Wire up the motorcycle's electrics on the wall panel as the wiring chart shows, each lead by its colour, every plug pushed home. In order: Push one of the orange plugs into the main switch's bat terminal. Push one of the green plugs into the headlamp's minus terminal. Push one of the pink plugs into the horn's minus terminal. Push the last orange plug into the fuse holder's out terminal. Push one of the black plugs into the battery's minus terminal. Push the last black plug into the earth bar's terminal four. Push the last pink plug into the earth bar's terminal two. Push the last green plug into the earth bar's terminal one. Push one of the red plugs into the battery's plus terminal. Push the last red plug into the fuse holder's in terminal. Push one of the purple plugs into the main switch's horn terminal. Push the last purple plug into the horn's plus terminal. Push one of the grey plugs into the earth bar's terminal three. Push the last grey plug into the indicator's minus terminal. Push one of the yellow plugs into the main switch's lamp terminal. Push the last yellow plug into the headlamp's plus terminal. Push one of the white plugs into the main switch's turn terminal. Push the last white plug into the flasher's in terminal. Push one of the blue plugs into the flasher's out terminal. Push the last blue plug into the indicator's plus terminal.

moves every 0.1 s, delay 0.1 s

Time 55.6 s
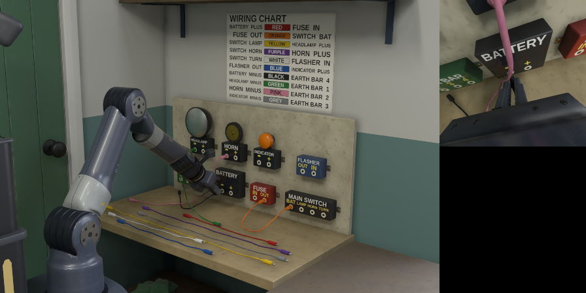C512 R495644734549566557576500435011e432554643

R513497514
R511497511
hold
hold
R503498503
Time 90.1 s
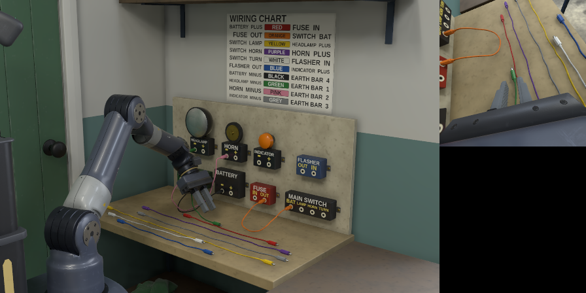C512 R489647693548576456433500426022e430560653

R512516490501503500500
R512517489
R509514491500501500500
R506509493
R503505496
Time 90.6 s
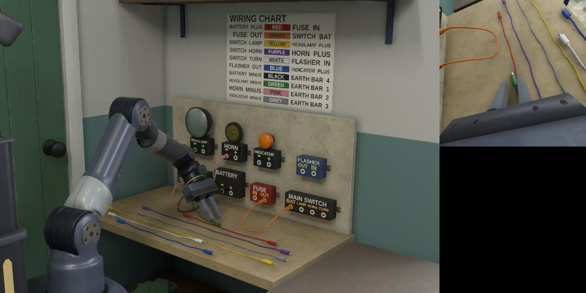C512 R494654689546576455431500428022e434562653

R501501498
hold
hold
R499499499500500500478
hold
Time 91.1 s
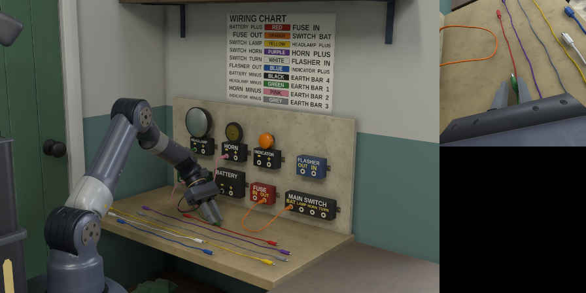C512 R495655689546576455431500428022e435563653

hold
hold
hold
hold
R500494500
R499489501
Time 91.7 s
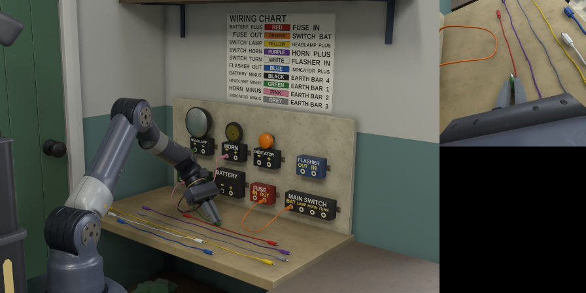C512 R494655689546576455431500428010e434562653

R498486501
R497486501
R498490500
R500495499
R500498499
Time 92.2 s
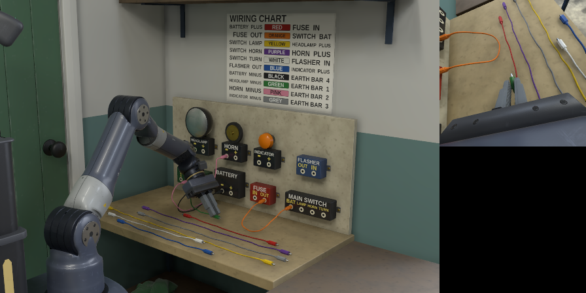C512 R493649689546576455431500428010e433560652

hold
R500499500
hold
R499498499
R491489500500497500500
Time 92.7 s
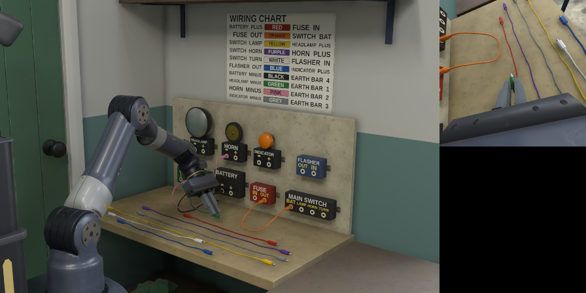C512 R493649690546576455431500428010e433560652

R481479502500493500500
R472472500500488500500
R466469497500484500500
R462468497500482500500
R461471501500482501500
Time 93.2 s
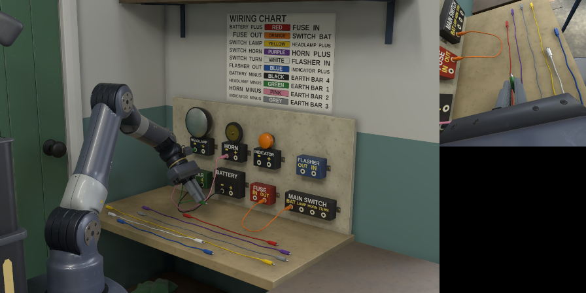C512 R480636690555576466447500415010e423551643

R460478509500482501500
R458485517500482500500
R459493525500482500500
R462500530500482501500
R463504533500481501500
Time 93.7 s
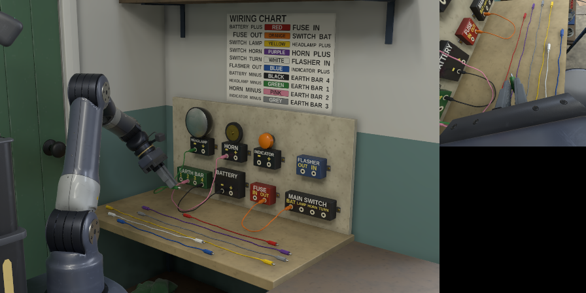C512 R458627698563576486479500402010e410543633

R463505534500481500500
R464505533501482500500
R463505533501481501500
R465505534500481501500
R470506537500482500500
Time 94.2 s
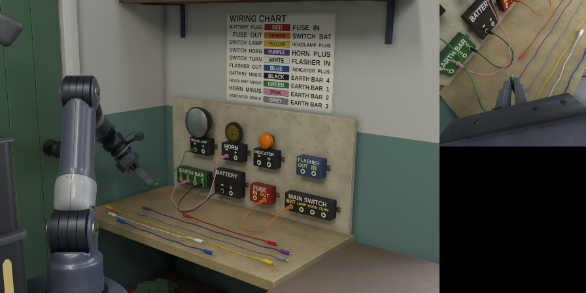C512 R437630717564577510515500401010e403545637

R484509541501482500500
R499510545501481500500
R515510543501481501500
R526510540500481501500
R532510538501481500500
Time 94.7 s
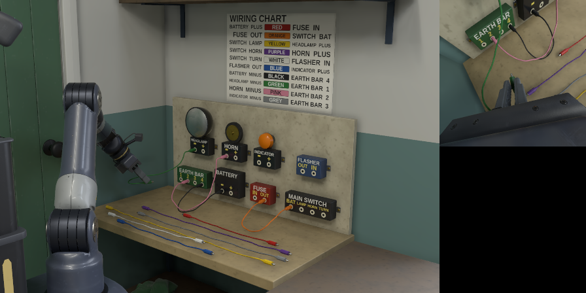C512 R435636741556577531548500412010e402551647

R532510537501482500500
R532509536501482500500
R531508534501483500500
R525505526501488500500
R519502517501494500500
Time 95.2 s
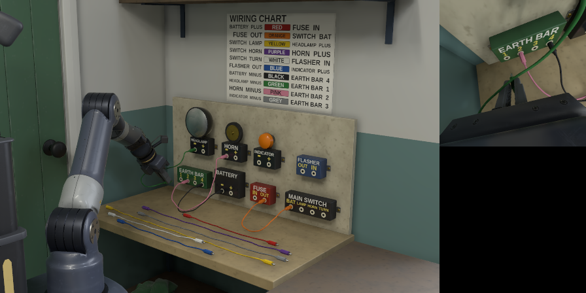C512 R450641761543577547574500433010e412559657

R511499508
R504499503
hold
hold
R501498498
hold
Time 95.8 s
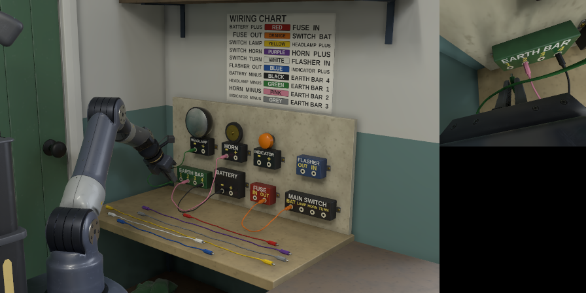C512 R454642765541577549576500435010e416562660

hold
hold
R504499502500500499500
R507499505
R508499506
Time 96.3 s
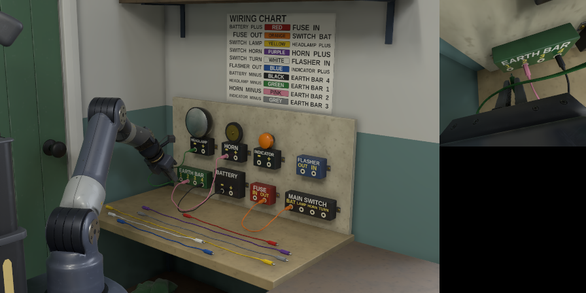C512 R455642766542577549576500435010e416563660

R507499507
R508499508
R509498509
hold
R505499505
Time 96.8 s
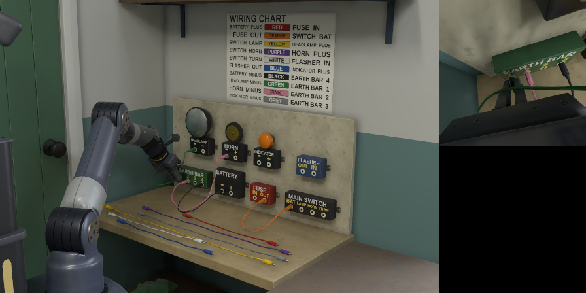C512 R458642769541578548576499435011e418567664

hold
hold
R501499501
R499499498
hold
R499499498
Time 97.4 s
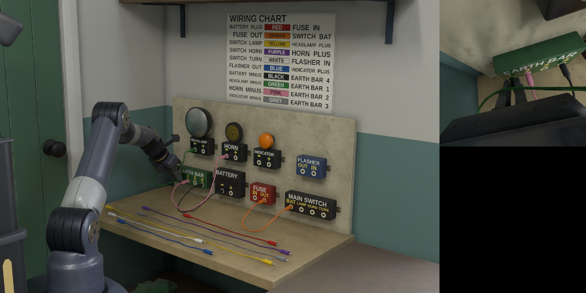C512 R458642769542577549576500435011e418566663

hold
hold
R499499498500500500511
hold
hold
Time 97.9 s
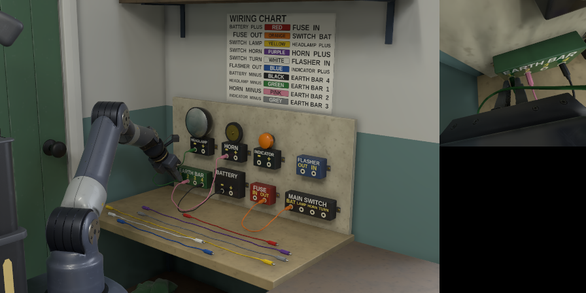C512 R458642769542576549576500435017e418566663

hold
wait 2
R492496489
R482493478
R475489470500495500500
R472489466500490500500
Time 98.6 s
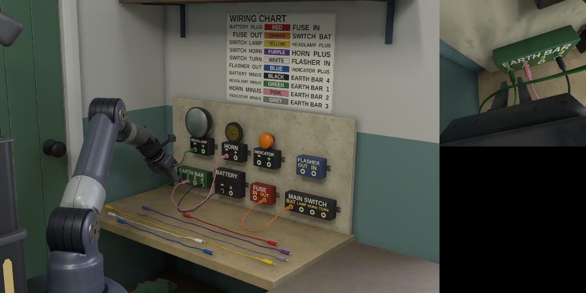C512 R454641765542576549576500435022e415562660

R470488465500486500500
R470488466499483501500
R470488466499482501500
R470488465500482500500
R472488463500482500500
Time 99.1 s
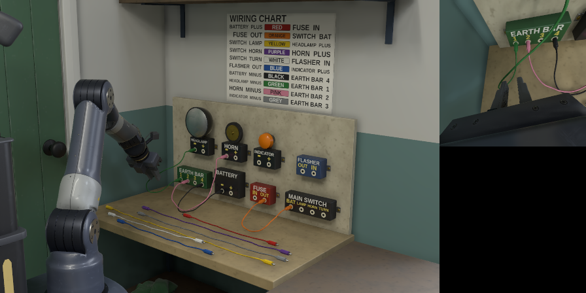C512 R438635746527577558591500458022e410547640

R477489461500482500500
R489493461500483501500
R501497460499483501500
R513500463499483500500
R521503469500484500500
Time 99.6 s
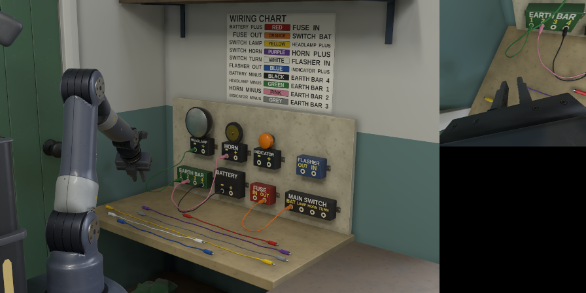C512 R428631725507577564599500490022e409538619

R527505471500484500500
R530506471500483500500
R533507470500482500500
R533507470500481500500
R534507469500481499500
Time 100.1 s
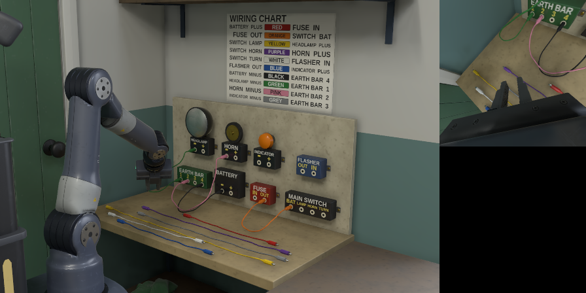C512 R443633709486576563598500521022e415538615

R534508470500482499500
R536510474500482500500
R539513480499481500500
R537517493499481500500
R530519512500482499500
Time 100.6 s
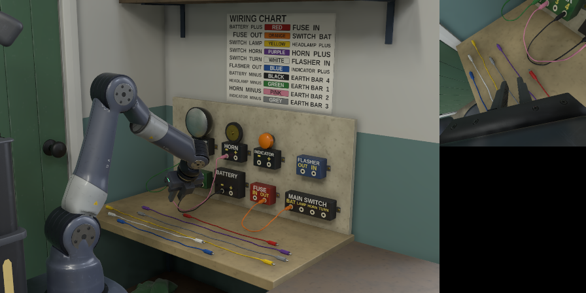C512 R462638694465576555584500554022e431543619

R521518523500485499500
R515513522500488500500
R509507515500492500500
R503504507
hold
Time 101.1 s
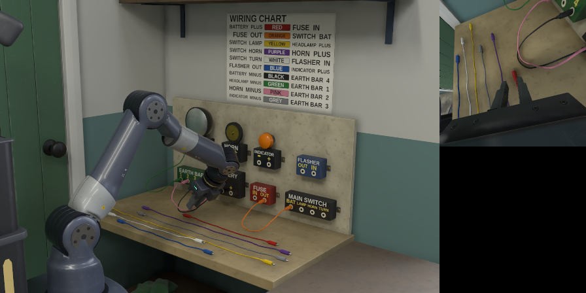C512 R474646703452576543567500574022e448555632

hold
hold
hold
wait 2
R499500500
hold
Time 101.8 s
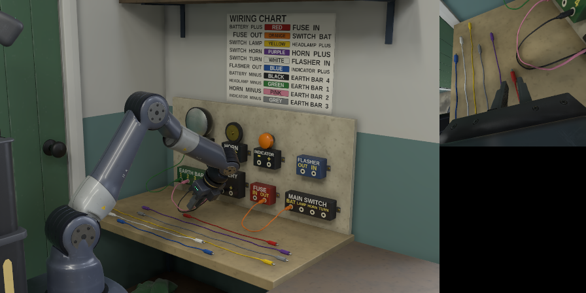C512 R474647703452576543567500574022e448556633

hold
R499499499
hold
R498504501
R495513504500499500500
R492518507
R491518508
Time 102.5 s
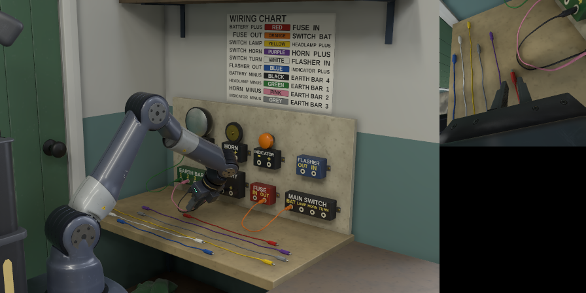C512 R472649704452576543567500575022e448557634

R492513506
R495507503
R497503501
hold
hold
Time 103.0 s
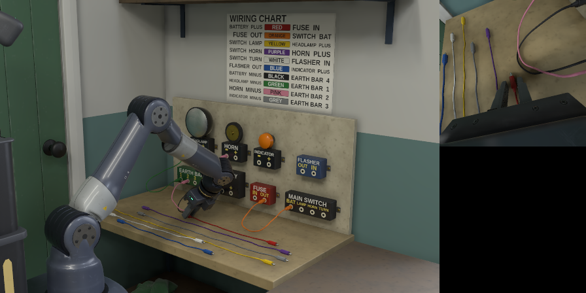C512 R469656707452576543566500575022e449559637

R500499499500500500478
hold
hold
hold
hold
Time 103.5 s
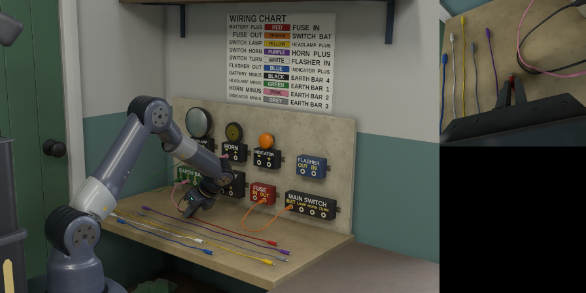C512 R469656707452576543566500575010e449559637

hold
R505490493
R510482486500501500500
R506482480500507500500
R499487477500513500500
R494489476500517500500
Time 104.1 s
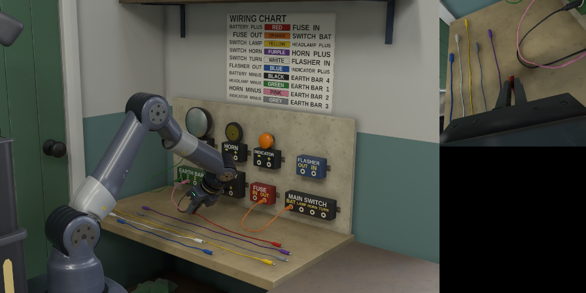C512 R472651702454576545570500572010e447555633

R491490476500518500500
R491491477500519500500
R493491477500519500500
R500490484499518500500
R507489492499518500500
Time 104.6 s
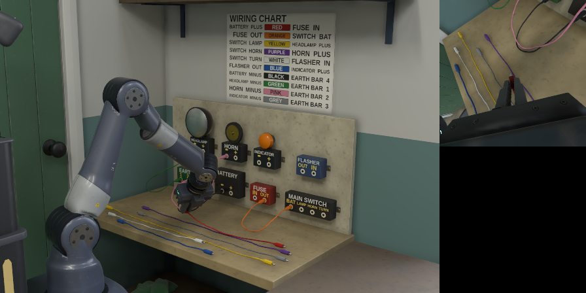C512 R468646690471576558590500544010e435544619

R514493505500518500500
R518497515500519500500
R519500519500519500500
R519500520500519500500
R519500520500518500500
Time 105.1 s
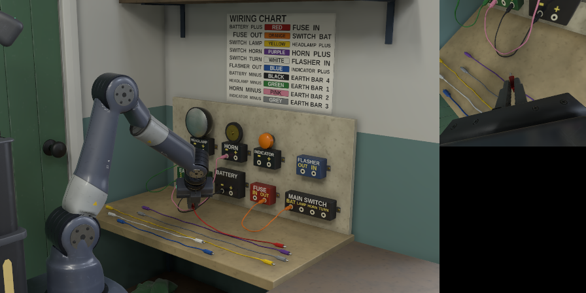C512 R476643694493577564600501510010e430542617

R519499520501518499500
R519499520501518499500
R519500519500519500500
R519500519500519500500
R518500519500519500500
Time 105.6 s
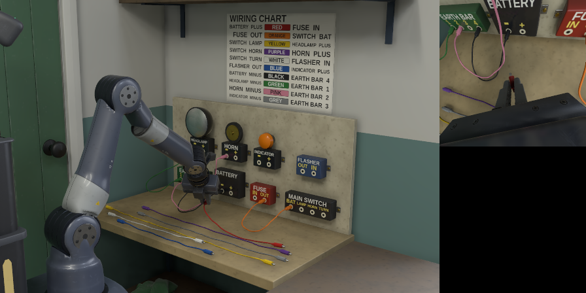C512 R486643705516577562597501475010e431544623

R519499519500519500500
R519499519500519500500
R518500519500519500500
R515500520500517500500
R509500520501511499500
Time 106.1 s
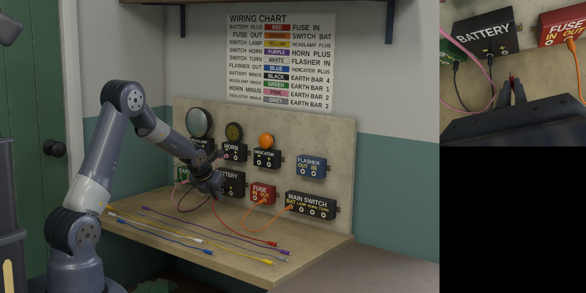C512 R497644717538577551580500440010e433549634

R503501518
R500501511
hold
hold
hold
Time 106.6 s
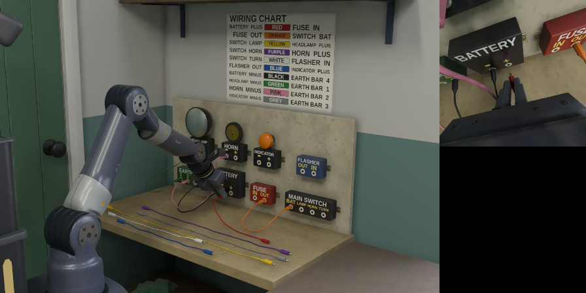C512 R499644724542577549576500435010e434551638

hold
R503499503
R506499507
R507499507500501501500
R506499506
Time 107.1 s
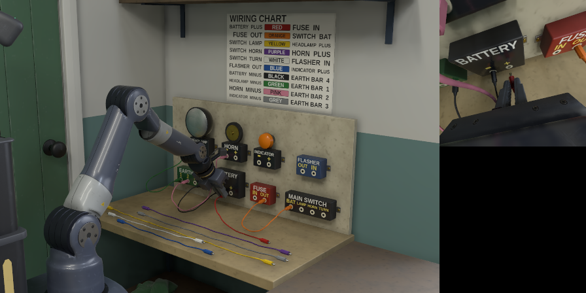C512 R501644726542577549576500435010e435553640

R506499507
R507499507
R508499508
R509499510501500499500
R508499509
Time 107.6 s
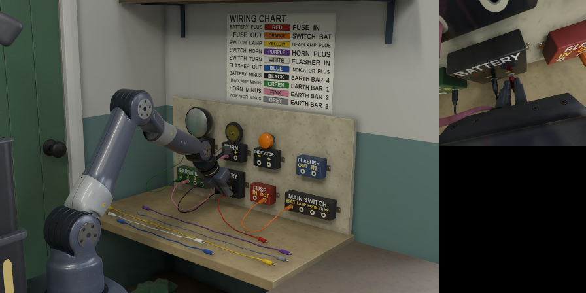C512 R503644728541578548576500434010e437555642

R506498506
hold
hold
R502499502
R499499499
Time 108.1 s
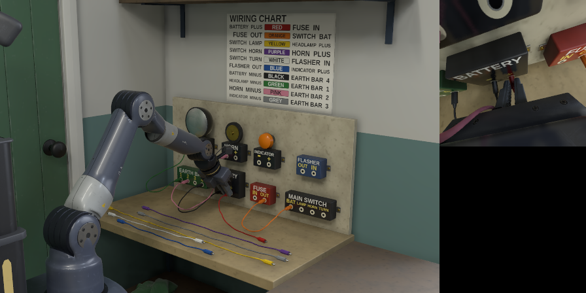C512 R504644729541578547576500434010e438556643

R498499498
hold
hold
R499498498500500500512
hold
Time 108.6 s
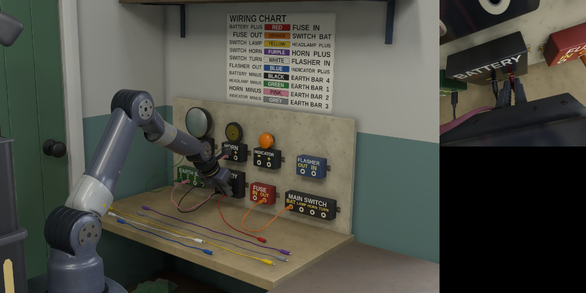C512 R504644729542577549575500434010e437555642

hold
hold
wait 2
R491497489
R481494478
R474493469500505501500
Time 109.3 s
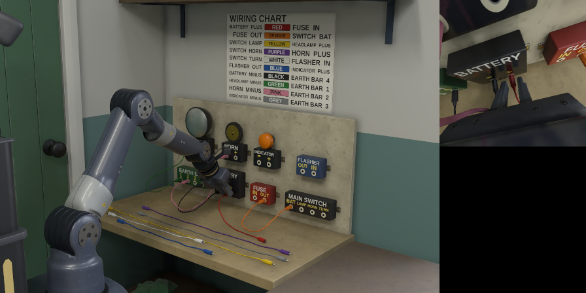C512 R502644727542577548575500434022e436554641

R471494465500511501500
R469495463500515501500
R470496462500517502500
R471497463499518502500
R471496462499519502500
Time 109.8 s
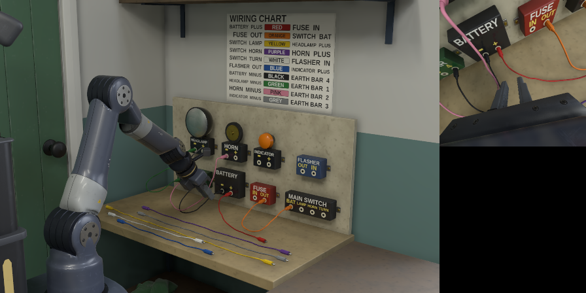C512 R487641709550577539561502420022e423544629

R470496462500520502500
R471496462500520501500
R476497460499519501500
R483497457499519502500
R496498455500519502500
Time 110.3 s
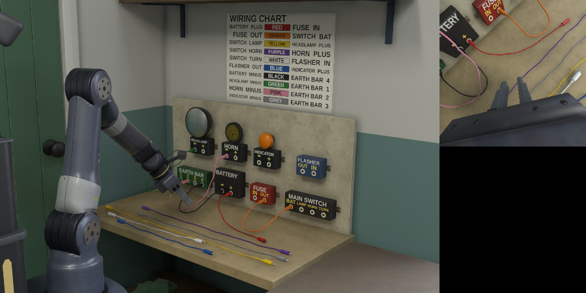C512 R471639688559579519528502404022e412538617

R509498454500519502500
R522499459499519502500
R531500463499519502500
R535501466500519502500
R536500467500519501500
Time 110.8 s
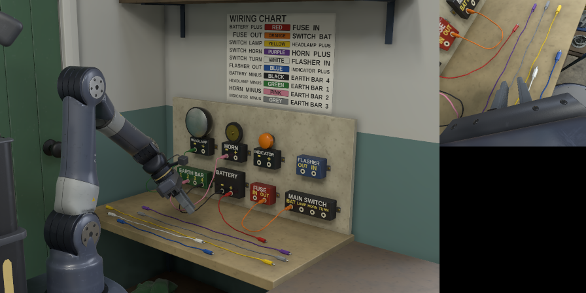C512 R478638665559581498494503400022e411537610

R536500468499519501500
R536501470500519501500
R539503474500519501500
R541504482500519502500
R542507496499518502500
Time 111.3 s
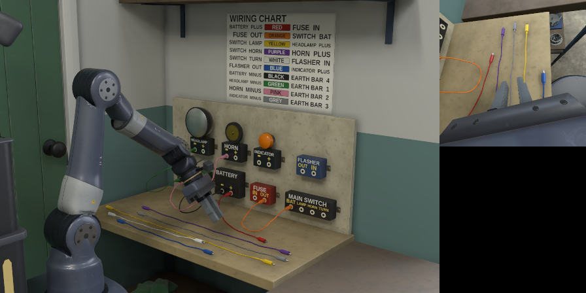C512 R498639649552582478459502409022e421539614

R541510509499518501500
R537512519500518500500
R532511524500518501500
R525509522500515501500
R518506517500510500500
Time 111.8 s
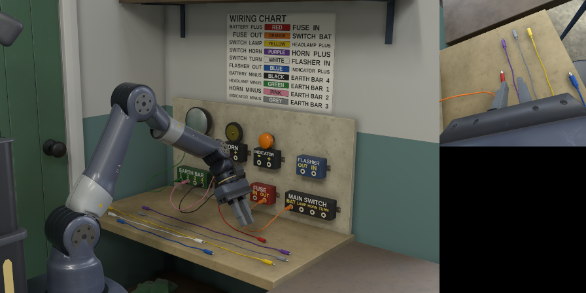C512 R519644654539584461430500429022e442551630

R509503508500505500500
R504501502
hold
hold
R499499499
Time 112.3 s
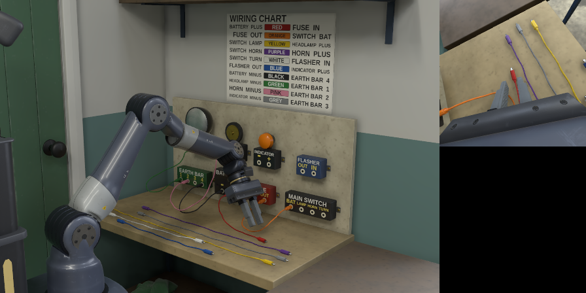C512 R524646659534584458423499436022e448557635

hold
R500501498
R503510494
R506519490500499499500
R507521489
R506517491
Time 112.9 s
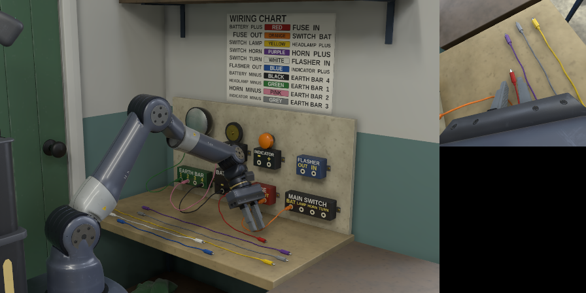C512 R526651657535584458423500436022e450558635

R504511493
R502505496
hold
hold
R499499500500500500478
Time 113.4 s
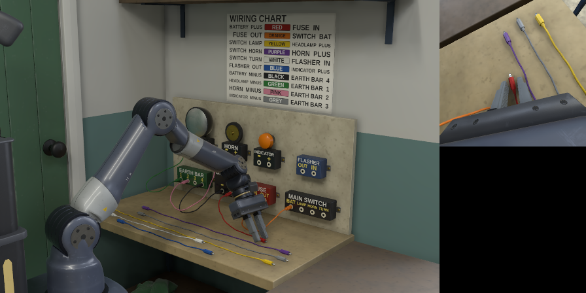C512 R528656654535584458424500436022e452560635

hold
hold
R500500499
hold
hold
R496488501
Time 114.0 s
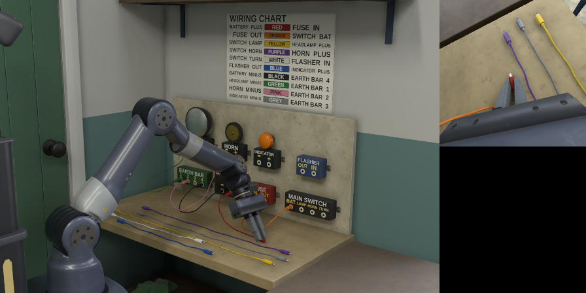C512 R528656654535583458424500436010e452560635

R492475503501498500500
R488470501501491500500
R485470497500485500500
R484470495500482500500
R483471495500482500500
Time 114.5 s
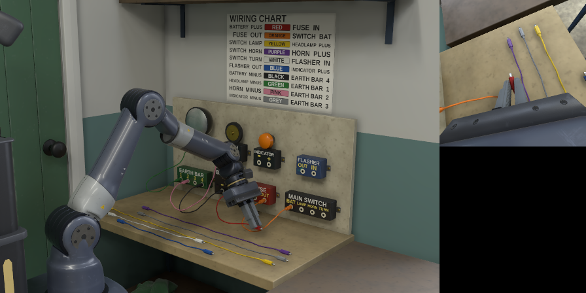C512 R523645654540584463432500426010e444552630

R482472497500482500500
R479474500500482500500
R475479506500481500500
R473486511500482500500
R473493516500482501500
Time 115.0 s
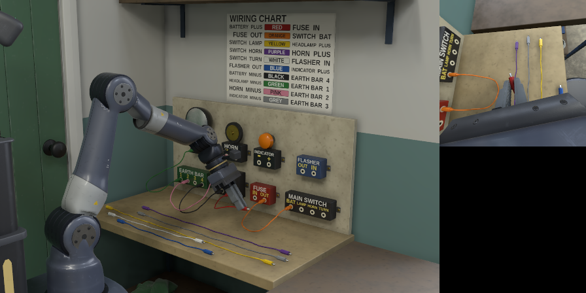C512 R512631654551584480462501407010e427541617

R473499520500482501500
R475504523500482500500
R479507525500482500500
R485509528500481501500
R491509531500481501500
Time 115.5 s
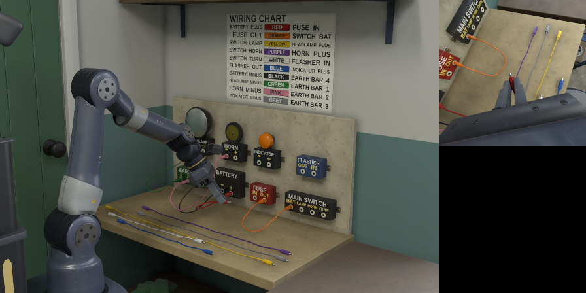C512 R498631666555584497496500400010e418538613

R501509531501482500500
R509509531501482500500
R516509529501481500500
R520508527501481500500
R521507526500482500500
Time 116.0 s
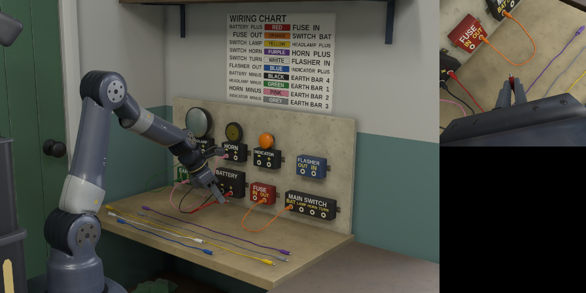C512 R500636683552584517531500405010e423541619

R521507525500482500500
R521507526501481500500
R521507526501481499500
R520507525500482499500
R519507524500483500500
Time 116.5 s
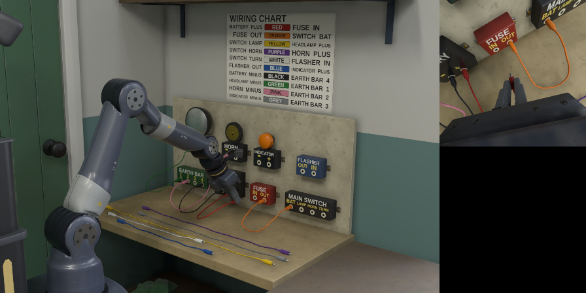C512 R511640698542584534562501422010e435547627

R517505522500487500500
R514502516500493500500
R508499509
hold
R499499500501500499500
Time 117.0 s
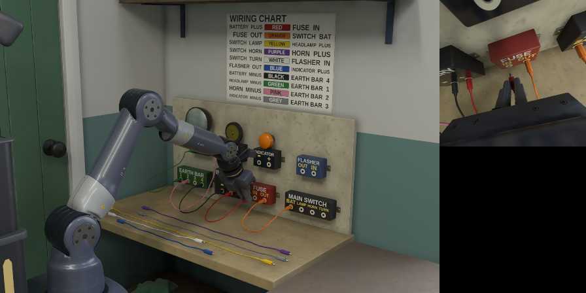C512 R520643708535584541576501435010e444554633

hold
R500499499
hold
hold
hold
R503499502
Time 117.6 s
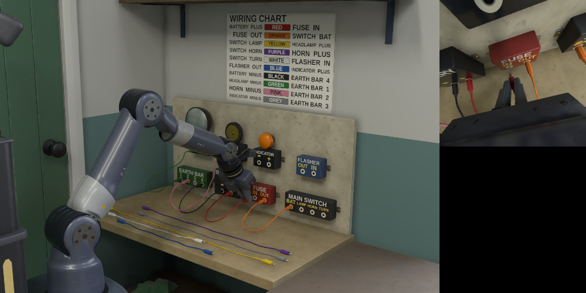C512 R520643708535584542576501435010e444554633

R506499506
R507500507
R506499507500500500500
R507499508
R508499510
